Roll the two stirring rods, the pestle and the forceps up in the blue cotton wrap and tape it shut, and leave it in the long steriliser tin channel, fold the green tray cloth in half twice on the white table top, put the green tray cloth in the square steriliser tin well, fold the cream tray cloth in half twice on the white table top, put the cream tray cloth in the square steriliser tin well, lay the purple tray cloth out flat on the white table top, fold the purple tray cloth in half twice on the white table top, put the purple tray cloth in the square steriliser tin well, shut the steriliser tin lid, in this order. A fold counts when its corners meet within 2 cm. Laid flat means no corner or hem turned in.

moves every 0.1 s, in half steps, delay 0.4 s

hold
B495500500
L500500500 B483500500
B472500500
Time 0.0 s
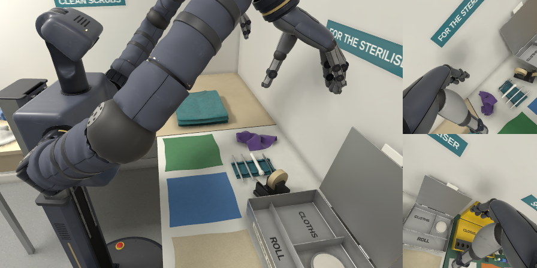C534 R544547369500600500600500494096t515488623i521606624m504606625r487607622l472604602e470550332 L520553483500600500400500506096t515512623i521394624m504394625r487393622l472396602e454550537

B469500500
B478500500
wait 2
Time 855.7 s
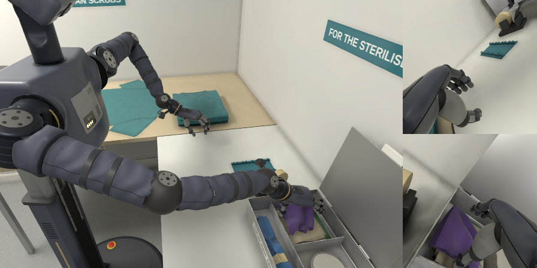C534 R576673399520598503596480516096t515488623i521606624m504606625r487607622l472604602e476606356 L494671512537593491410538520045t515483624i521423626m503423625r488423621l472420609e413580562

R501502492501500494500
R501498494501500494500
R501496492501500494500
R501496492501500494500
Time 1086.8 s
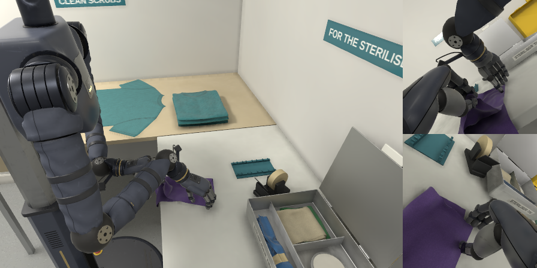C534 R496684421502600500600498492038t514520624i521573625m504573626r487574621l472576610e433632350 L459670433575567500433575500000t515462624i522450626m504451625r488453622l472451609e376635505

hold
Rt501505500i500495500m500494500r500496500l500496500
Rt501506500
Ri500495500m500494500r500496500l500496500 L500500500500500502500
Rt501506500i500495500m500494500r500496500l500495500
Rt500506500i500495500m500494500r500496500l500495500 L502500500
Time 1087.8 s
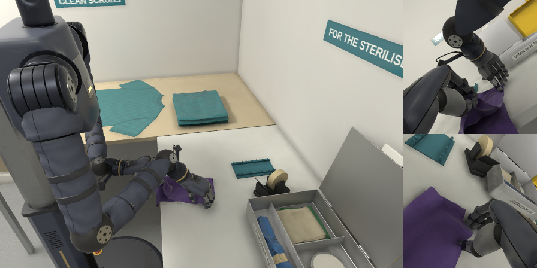C534 R495684421501600500600499492026t515525625i521566625m504565626r487568621l472570610e433632350 L459670433574567500433574500000t515462624i522450626m504451625r488453622l472451609e375635505

Rt501507500i500494500m500494500r500496500l501494500
Rt501507500i500494500m500494500r500496500l500494500
Rt500507500i500494500m500494500r500496500l500494500
Rt500507499i500494499m500494499r500496500l500494500
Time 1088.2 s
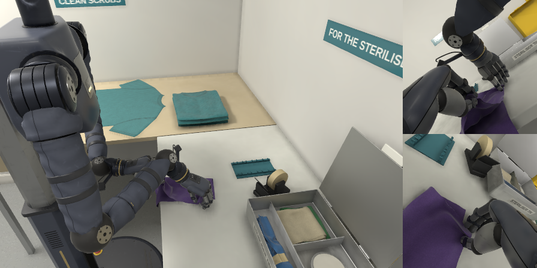C534 R495684421501600500600499492013t514531625i521560626m504557626r487563621l472562610e433632350 L459670433574567500433574500000t515462624i522450626m504451625r488453622l472451609e375635505

Rt500508499i500494499r500496500l500494500
Rt500503499i500494499r500496500l500495499
Ri500494499r500496500
Rt501510497i500496498m501495498r500492500
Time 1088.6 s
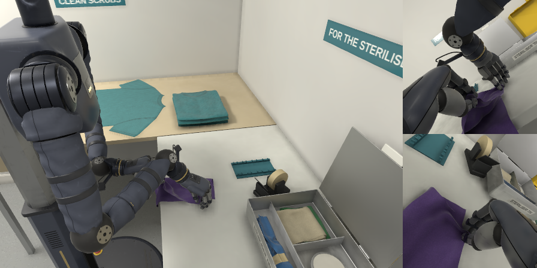C534 R495684421501600500600499492001t515536625i521554626m504551627r487558621l472555610e433632350 L459670433574567500433574500000t515462624i522450626m504451625r488453622l472451609e375635505

Rt501515496i499494498m501494498
hold
hold
Rt501515496m501494497
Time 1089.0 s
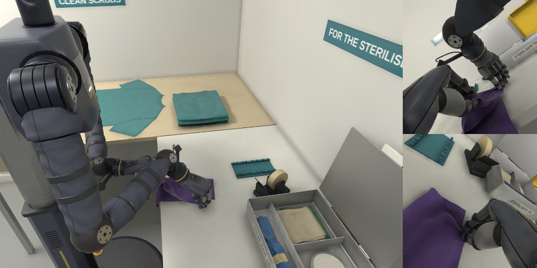C534 R496684421502600500600498492000t515536626i521551626m503550627r487553621l472549609e433632350 L459670433574567500433574500000t515462624i522450626m504451625r488453622l472451609e375635505

hold
hold
Rt501515495i500493497
hold
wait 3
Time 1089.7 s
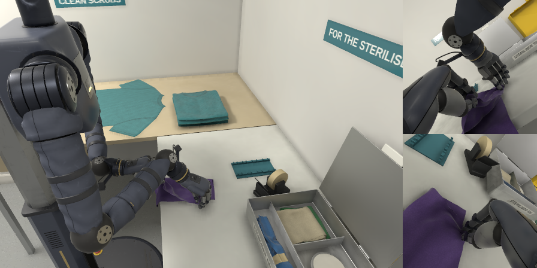C534 R496684421502600500600498492000t515537626i521552626m504550627r487547621l472549609e433632350 L459670433574567500433574500000t515462624i522450626m504451625r488453622l472451609e375635505

hold
hold
hold
R500508500500498500500
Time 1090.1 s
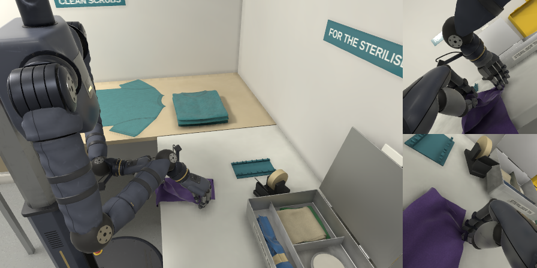C534 R496684421502600500600498492000t515537626i522552626m504550627r487547621l472549609e433632350 L459670433574567500433574500000t515462624i522450626m504451625r488453622l472451609e375635505

hold
hold
hold
hold
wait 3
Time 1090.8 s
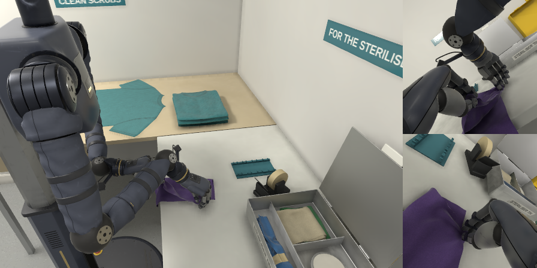C534 R496684421502600500600498493000t515537626i522551626m504550627r487547621l472549609e433632350 L459670432574567500433574500000t515462624i522450626m504451625r488453622l472451609e375635505

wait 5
R500500502 L500500500
R500494504500498500500 L498500500
R503488506 L496500500500500498500
R503482508500498500500 L494500501
R503480510500496500500e514498501 L494500503500498500500
R503482510 L494500503500498500500
R503482512500496500500 L496500500
R504480518500496500500 L494502501500498498500
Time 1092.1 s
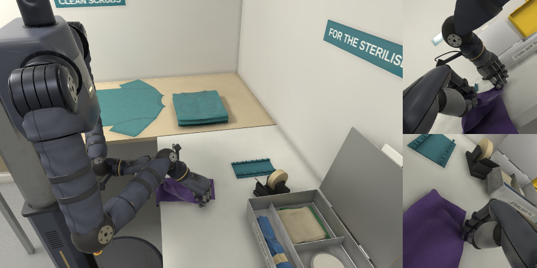C534 R496683422502600500600498494000t515538625i522552626m504550627r487547621l472549609e434632350 L459669433575567500433575500000t515462624i522450626m504451625r488453622l472451609e375635505

R504480522500496502500 L494502501
R504482524500494502500 L492500501
R505482526500494500500 L492500501500498498500
R505482526500496500500 L492500503
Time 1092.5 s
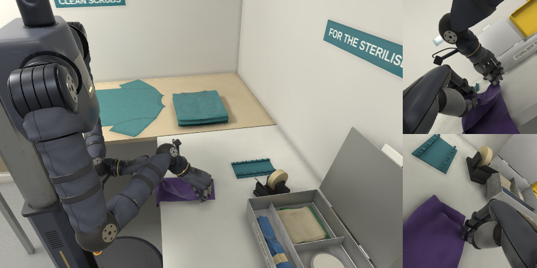C534 R496679424502600500600498497000t515538625i522552626m504550627r487547621l472549609e436632351 L458669433575566501434575499000t515462624i522450626m504451625r488453622l472451609e374635505

R504482524500496502500 L494500503
R504482524500494502500 L494498503502500498500
R502482524 L494496505
R500482524500498500500 L495492511500498500500
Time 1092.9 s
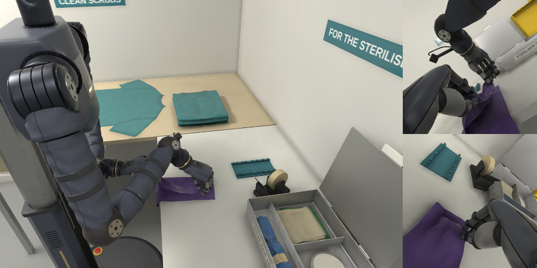C534 R497674429501600500600499501000t515538625i522552626m504550627r487547621l472549609e439633355 L456670433576565501435576498000t515462624i522450626m504451625r488453622l472451609e373635504

R500482522500498500500 L495488515
R500482522 L496486519
R498482522 L496484521
R498484520 L498482520
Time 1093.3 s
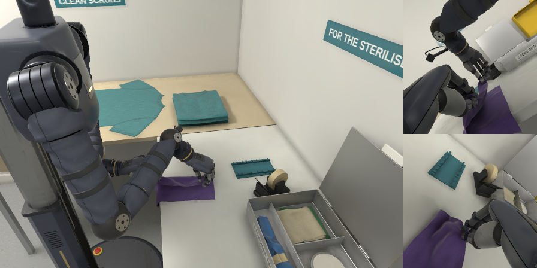C534 R498670435500600500600500504000t515538625i522552626m504550627r487547621l472549609e441633359 L455669434576564502436576498000t515462624i522450626m504451625r488453622l472451609e373634505

R500484520e514498519 L498484520
R500482520 L498484520500500498500
R498484520 L498484520
R498486518 L500486516
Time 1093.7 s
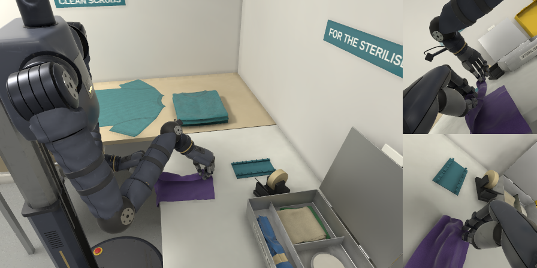C534 R498666440500600500600500505000t515538625i522552626m504550627r487547621l472549609e443633364 L454666438576565503435576498000t515462624i522450626m504451625r488453622l472451609e371633509

R499492508 L499492510
hold
hold
R500500500
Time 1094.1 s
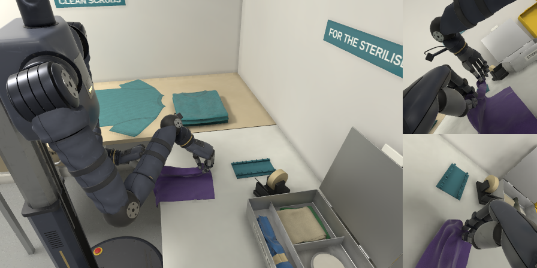C534 R498663444500600501600500505000t515538625i522552626m504550627r487547621l472549609e446633369 L453662442577564502436577497000t515462624i522450626m504451625r488453622l472451609e370631513

hold
hold
hold
R499504490 L499504488
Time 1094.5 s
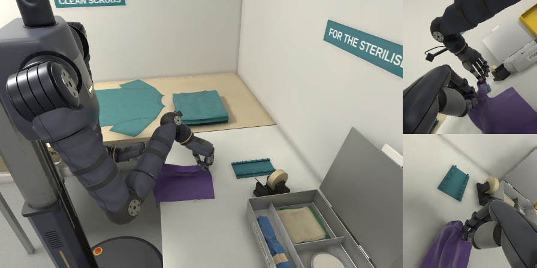C534 R498662445500600500600500505000t515538625i522552626m504550627r487547621l472549609e446633370 L453661444577564502436577497000t515462624i522450626m504451625r488453622l472451609e369631515

R500508482500498500500 L498508478
R500510476 L499510472500498500500
R499512474500498500500 L499512470
R500514476 L497512472500498500500
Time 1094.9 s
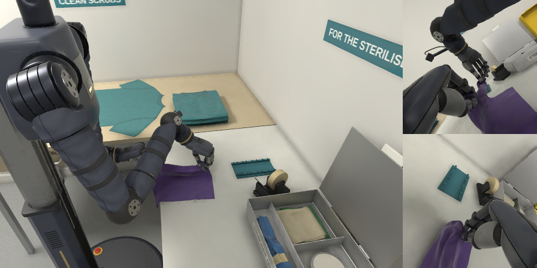C534 R498662445500600500600500505000t515538625i522552626m504550627r487547621l472549609e446633370 L453661443577564502436577497000t515462624i522450626m504451625r488453622l472451609e369631515

R500516478 L498514476
R500518478 L500518476500500498500
R502520480 L500522476500500496500
R502522480 L500522480
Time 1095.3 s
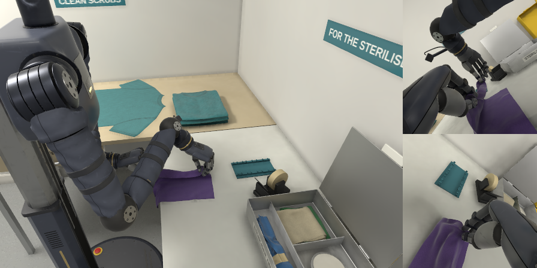C534 R498664440500600500600500506000t515538625i522552626m504550627r487547621l472549609e444633365 L453664437577564503436577497000t515462624i522450626m504451625r488453622l472451609e370633509

R502522480 L500522480502500498500
R502522480 L500522482502500496500
R500522484 L500522484500500496500
R501520486 L501520486500500496500
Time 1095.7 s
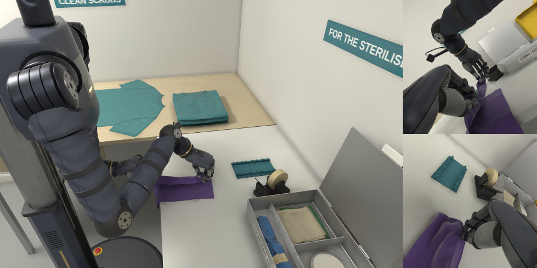C534 R498668436500600500600500506000t515538625i522552626m504550627r487547621l472549609e443633360 L453668432578563504438578496000t515462624i522450626m504451625r488453622l472451609e371635503

R503520488 L499520488500500496500
R501520490 L499520490
R499518492e501496490 L499518492502500498500
R501518492 L499518492502500496500
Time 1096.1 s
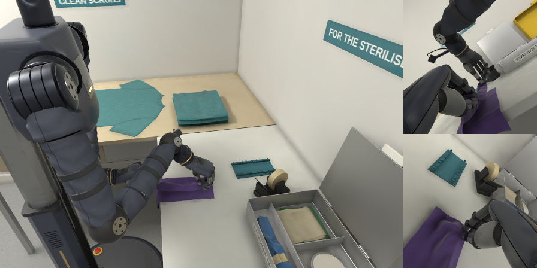C534 R498673432500600501600500506000t515538625i522552626m504550627r487547621l472549609e441633356 L453673428580560504440580497000t515462624i522450626m504451625r488453622l472451609e373636498

R501518492 L499518492500500496500
R499518492 L501518494
R499514494 L501516494500500498500
R500508498 L500510496
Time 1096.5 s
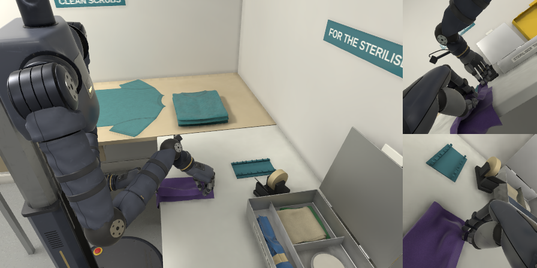C534 R498677429500600500600500506000t515538625i522552626m504550627r487547621l472549609e440632354 L453677426581558504442581497000t515462624i522450626m504451625r488453622l472451609e375637494

hold
hold
R500500500
hold
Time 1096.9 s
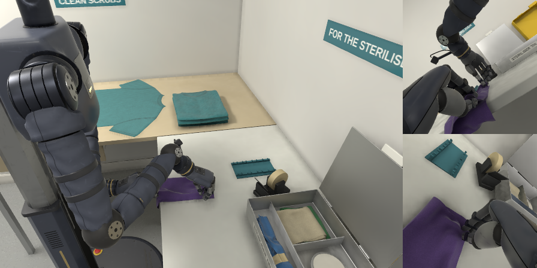C534 R499681428500600500600500506000t515538625i522552626m504550627r487547621l472549609e439632352 L453681425583556504444583497000t515462624i522450626m504451625r488453622l472451609e376637490

hold
R500502500 L500504500
R500506500 L500506500
R500508500 L500508500
R500508500 L500508500
R500508500 L500506498
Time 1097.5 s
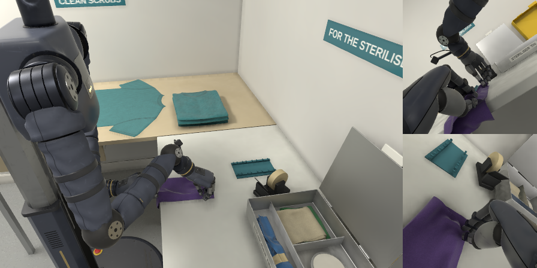C534 R499681428500600500600500506000t515538625i522552626m504550627r487547621l472549609e439632352 L453681425583556504444583497000t515462624i522450626m504451625r488453622l472451609e376637490

R500506500 L500506498
hold
hold
hold
